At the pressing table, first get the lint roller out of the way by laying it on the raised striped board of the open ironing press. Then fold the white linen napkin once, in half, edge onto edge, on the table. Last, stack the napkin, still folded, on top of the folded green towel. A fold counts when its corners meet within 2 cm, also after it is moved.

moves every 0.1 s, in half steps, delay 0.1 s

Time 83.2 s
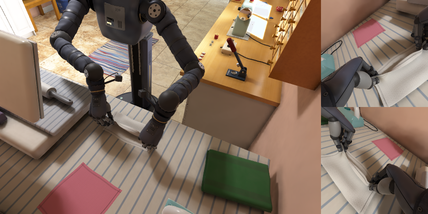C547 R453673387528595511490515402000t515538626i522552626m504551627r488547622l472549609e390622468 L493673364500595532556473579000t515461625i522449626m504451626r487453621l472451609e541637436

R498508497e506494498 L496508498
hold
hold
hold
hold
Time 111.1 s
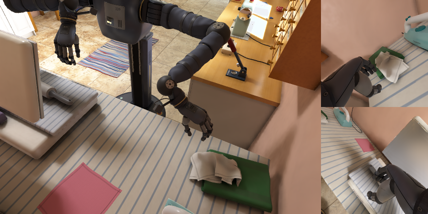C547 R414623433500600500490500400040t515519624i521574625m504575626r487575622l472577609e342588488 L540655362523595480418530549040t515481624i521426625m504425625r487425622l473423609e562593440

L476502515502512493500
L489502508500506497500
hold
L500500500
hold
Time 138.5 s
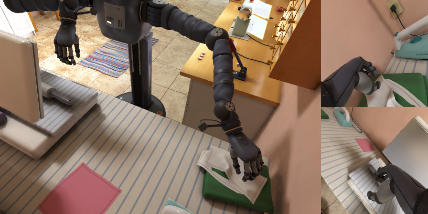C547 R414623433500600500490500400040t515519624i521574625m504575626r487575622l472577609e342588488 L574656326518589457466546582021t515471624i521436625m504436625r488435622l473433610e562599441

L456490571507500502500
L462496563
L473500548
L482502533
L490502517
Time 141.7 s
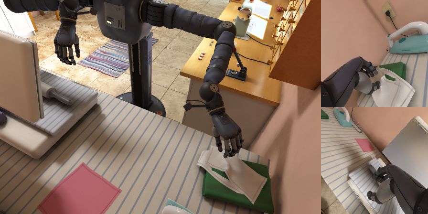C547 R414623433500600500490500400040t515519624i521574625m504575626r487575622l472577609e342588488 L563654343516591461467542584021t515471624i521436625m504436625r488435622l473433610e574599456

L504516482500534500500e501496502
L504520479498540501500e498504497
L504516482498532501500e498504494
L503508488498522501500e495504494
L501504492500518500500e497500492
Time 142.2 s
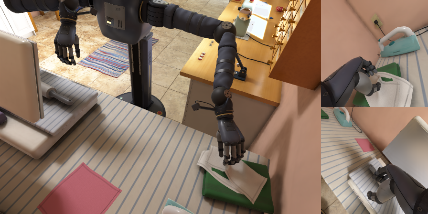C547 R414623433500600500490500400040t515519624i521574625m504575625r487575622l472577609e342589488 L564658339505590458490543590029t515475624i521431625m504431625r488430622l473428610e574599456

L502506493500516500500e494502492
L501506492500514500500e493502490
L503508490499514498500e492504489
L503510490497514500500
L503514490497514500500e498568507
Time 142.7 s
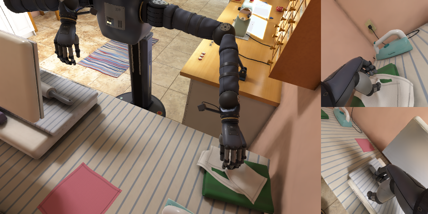C547 R414623433500600500490500400040t515519624i521574625m504575626r487575622l472577609e342588488 L564660336498590457505543590029t515475624i521431625m504431625r488430622l473428610e571599452

Re499506498 L501516492500516500500e498594511
L505520496
L513522500
L524532512501508504500
L535532516
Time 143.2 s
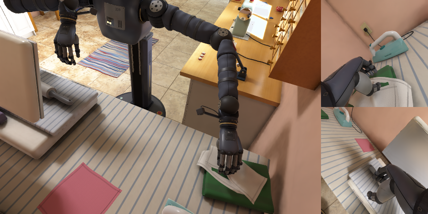C547 R414623433500600500490500400040t515519624i521574625m504575626r487575622l472577609e342589488 L560663333497590457511543589029t515475624i521431625m504431625r488430622l473428610e570605450

L532526516
L520514513
L494502505
L473498498t500503501
L470498497
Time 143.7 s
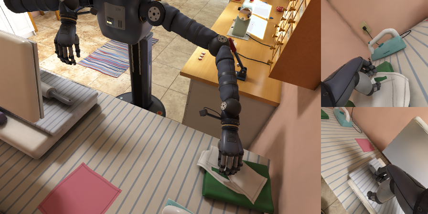C547 R415623434500600500490500400040t515519624i521574625m504575626r487575622l472577609e342589488 L562667335494590457512544589028t515474624i521431625m504431625r488430622l473428610e570613453

L472500499
L474500499t501502501
L476500498
L480502497
L487500500
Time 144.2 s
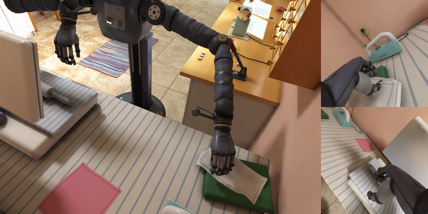C547 R414623434500600500490500400040t515519624i521574625m504575626r487575622l472577609e342589488 L555666334494590457512544589030t514476625i521431625m504431625r488430622l473428610e570611452

L494486502
L500470503
L502452509500498500500t501500500
L499444518500494500500t500499499
L498456531503488500500
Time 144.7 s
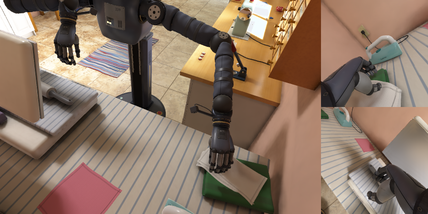C547 R414623433500600500490500400040t515519624i521574625m504575626r487575622l472577609e342589488 L554661335494590457511543589031t515477625i521431625m504431625r488430622l473428610e571607453

L494474539506486501500
L494484542506484501500
L494486542504482502500e512456523
L492482553507478502500
L492474576510470503500
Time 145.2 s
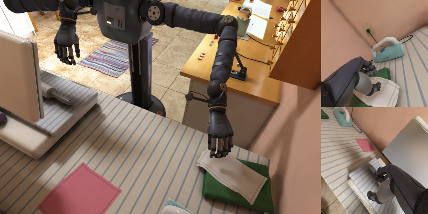C547 R414623433500600500490500400040t515519624i521574625m504575626r487575622l472577609e342589488 L552653346501592460497540592030t515476624i521431625m504431625r488430622l473428610e576590461

L490472597511462502500
L490468603511458502500
L489472598512460503500
L492476589512466503500
L496482571512472503500
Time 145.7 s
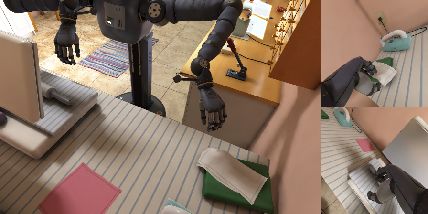C547 R414623434500600500490500400040t515519624i521574625m504575626r487575622l472577609e342589488 L550645372511595471465531588030t515476624i521431625m504431625r488430622l473428610e578575472

L497490550510480503500
L497496530507488502500
hold
hold
L500500500
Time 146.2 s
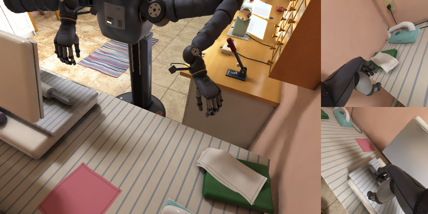C547 R414623433500600500490500400040t515519624i521574625m504575626r487575622l472577609e342589488 L550643382513597477453526584030t515476624i521431625m504431625r488430622l473428610e577572474

hold
hold
hold
hold
hold
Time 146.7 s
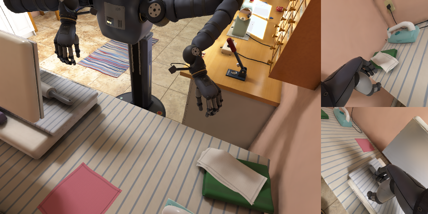C547 R414623433500600500490500400040t515519624i521574625m504575626r487575622l472577609e342589488 L550643382513597478453526584030t515476624i521431625m504431625r488430622l473428610e577572474

hold
hold
hold
hold
hold
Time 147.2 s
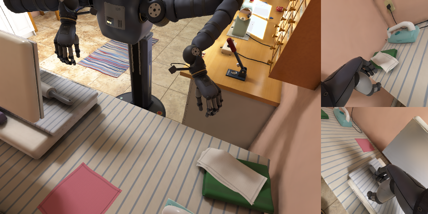C547 R414623433500600500490500400040t515519624i521574625m504575626r487575622l472577609e342589488 L550643382513597478453526584030t515476624i521431625m504431625r488430622l473428610e577572474

done
